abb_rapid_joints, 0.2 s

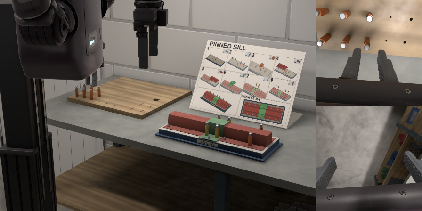R joints 1 137 27 126 -75 52 145, 349 -271 434, 0 0 -100, 0 100 0, 110. L joints 47 140 -126 110 -20 13 -57, -69 567 95, 0 0 -100, 91 -40 0, 27. Torso joints 842. Base. Camera 593 -1474 746, -17 93 -33, 98 18 -1
T_ROB_R: MoveAbsJ [1.2,137.2,27.2,125.6,-74.8,52.1,144.7], vmax, fine, tool0;
T_ROB_R: g_MoveTo 110.0;
T_ROB_L: MoveAbsJ [46.5,139.6,-125.7,109.7,-19.9,13.1,-56.7], vmax, fine, tool0;
T_ROB_L: g_MoveTo 26.8;
Set_torso [842.0];
Set_base [0.0,0.0,0.0];

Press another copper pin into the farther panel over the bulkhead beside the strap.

T_ROB_R: MoveAbsJ [1.2,137.3,27.2,125.5,-74.9,52.2,144.6], vmax, fine, tool0;
T_ROB_L: MoveAbsJ [45.9,137.7,-127.6,108.1,-17.0,13.6,-56.1], vmax, fine, tool0;
Set_base [0.1,-0.1,0.0];
